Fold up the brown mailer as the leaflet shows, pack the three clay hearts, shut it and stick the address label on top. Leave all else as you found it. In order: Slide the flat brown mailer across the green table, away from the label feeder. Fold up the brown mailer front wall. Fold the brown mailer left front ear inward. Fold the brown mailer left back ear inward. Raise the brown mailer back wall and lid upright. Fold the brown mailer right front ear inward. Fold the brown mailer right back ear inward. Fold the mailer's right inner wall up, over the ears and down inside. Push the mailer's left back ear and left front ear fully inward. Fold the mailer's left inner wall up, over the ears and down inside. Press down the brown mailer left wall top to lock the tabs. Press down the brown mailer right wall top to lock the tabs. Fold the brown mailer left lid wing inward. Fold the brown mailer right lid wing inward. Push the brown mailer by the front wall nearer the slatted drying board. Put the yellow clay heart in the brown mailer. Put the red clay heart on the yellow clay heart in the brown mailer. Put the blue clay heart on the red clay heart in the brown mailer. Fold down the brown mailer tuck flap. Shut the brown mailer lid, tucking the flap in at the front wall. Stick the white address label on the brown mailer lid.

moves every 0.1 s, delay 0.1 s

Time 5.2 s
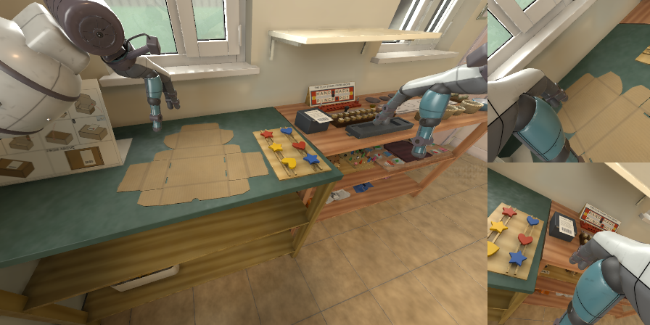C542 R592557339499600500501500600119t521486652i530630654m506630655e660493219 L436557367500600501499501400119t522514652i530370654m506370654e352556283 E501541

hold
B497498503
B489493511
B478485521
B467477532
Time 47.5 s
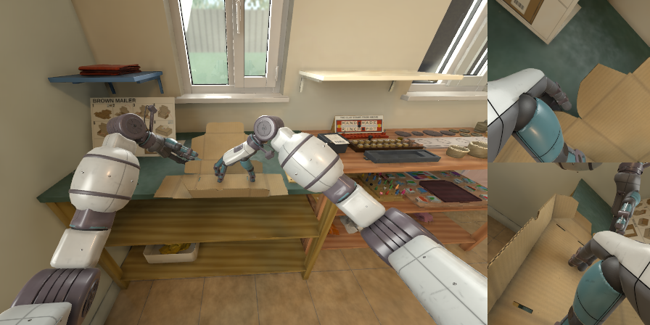C533 R487607385498599514400498504115t522490652i530624655m506626654e589596310 L440590400588547509542436435076t521490653i530394654m506392654e395616284 E497533

Ri500501499 L511493485505508499500
Ri500502498 L515493488505508499500m499502500
Ri500502498 L519496492505508499500m499503500
Ri500503497 L522498495505508499500
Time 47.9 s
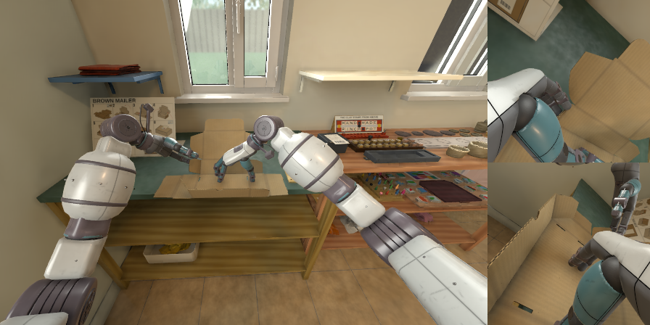C533 R487607385498599514400498504114t522491652i529624655m506626654e589595310 L445587394589546504534442426077t521490653i530392654m505394654e395618282 E497533

Ri501505497 L512502501502505499500i499503500m500501500
Rt504504501i501505497m501502502 L486508508496496499500m501499500
L468514517491489500500
Ri500499502 L467519527488487501500
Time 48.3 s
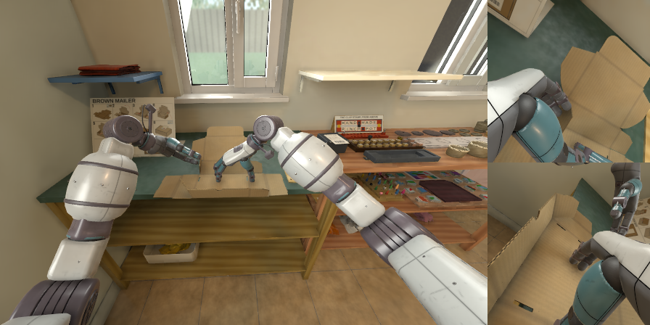C533 R487607385499599514400498504117t522492652i530630652m506627654e589595310 L443588396589546506536439429075t521490653i529394654m506394654e395618282 E497533

Ri499496502 L481522534487489502500
L496524536485491502500
Ri500496501 L509520529486494501500i500499500
L520512518490497500500
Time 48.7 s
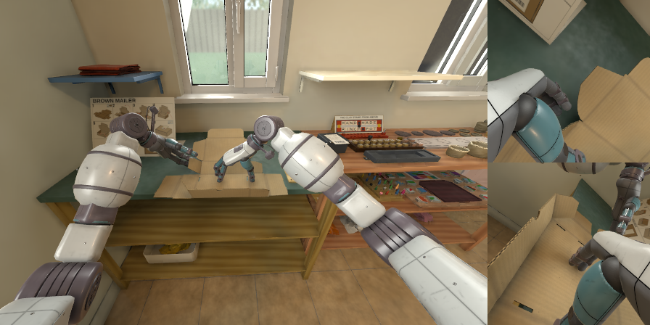C533 R487607385498599514400498504114t522491652i529625655m506626655e589596310 L439596408587548507544428447075t521490653i529394654m506394654e398610290 E497533

L528506509494499500500
L531503505496500499500
Ri500501499m501502501 L527502499500501498500
Ri500502499 L516501488509503496500
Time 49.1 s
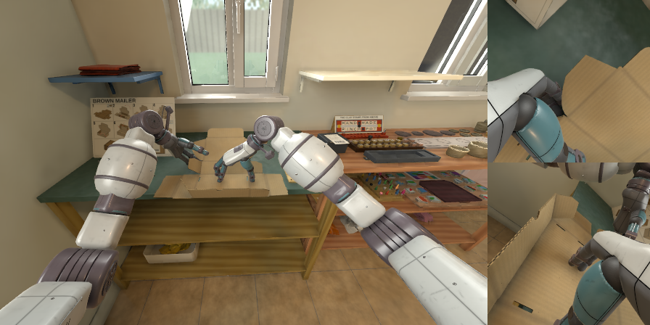C533 R487607385498599514400498504114t522491652i530625655m506626655e589595310 L451596409588547505543424451076t521490653i529393654m506394654e405610294 E497533

Ri501502498 L505500480517507494500i501501500
Ri501502498 L498501478522511492500
Ri501504497 L496502481524514493500
Ri501506497 L495505483525515497500
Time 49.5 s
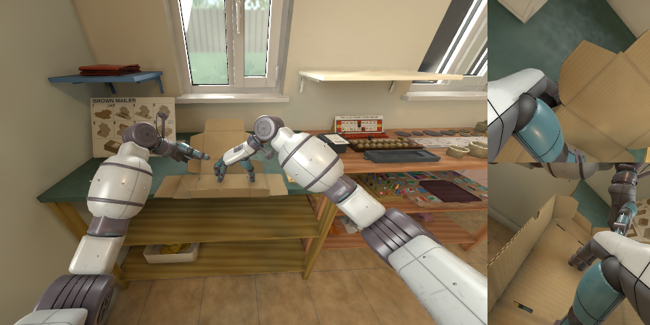C533 R487607385498599514400498504115t522491652i530626655m506626654e589596310 L452595400592538504529439426076t521490653i530393654m506394654e402623281 E497533

Ri501506497 L496507485526515500500i500502501
Ri500503499 L497509487526515501500
Ri499497501 L497509489526515502500
Ri499495502 L497510491526514503500
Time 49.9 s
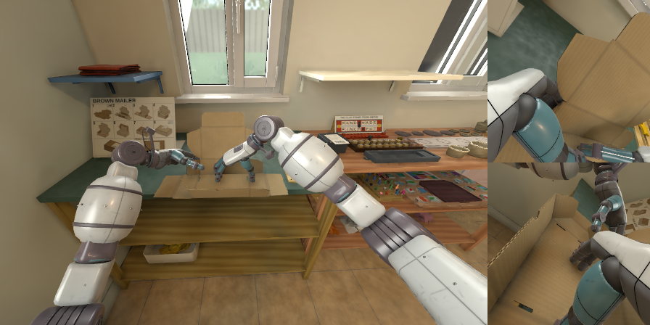C533 R487607385499599514400498504117t522491652i530630652m506626654e589595310 L450597394592540499511472405077t521490653i530392655m506393654e400631271 E497533

Ri500496502m501502501 L498510493526514505500i500504500
L498510494526514506500i500505500
L498511495526513507500i500505500
Ri500498501 L499511496526512507500i500505500
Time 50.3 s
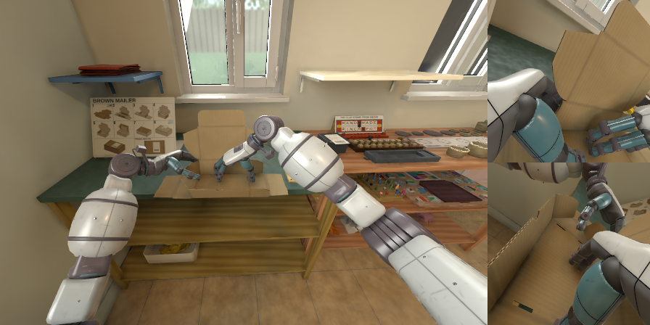C533 R487607385499599514400498504115t522491652i530627654m506626654e589595310 L448601390587550500492515401077t521490653i530392655m506393654e400635265 E497533

L500510497522510507500i500506500
Rm501502502 L500507500512506504500
hold
Ri500498501 L501504502
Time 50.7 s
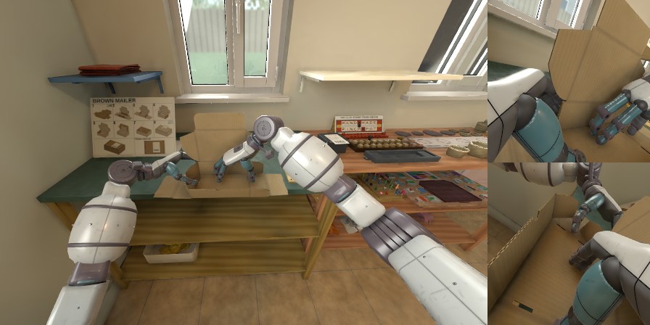C533 R487607385499599514400498504115t522492652i530627654m506627654e589595310 L448602389585553503485530406076t521490653i530394655m506393654e400636263 E497533

hold
L501504503
L502506504
L501509505501501501500
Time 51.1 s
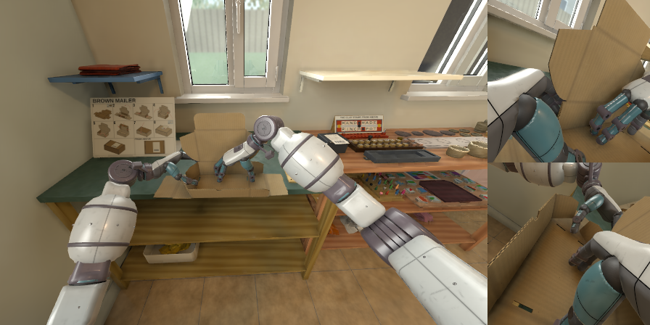C533 R487607385498599514400498504115t522491652i530626655m506626654e589595310 L448603389585553502484529406076t521490653i530394655m506393654e401636264 E497533

L500515504505504501500
L499519504509506500500
L499523504510507500500t496501500
R500517501i501499499 L500525504509506501500t491503500
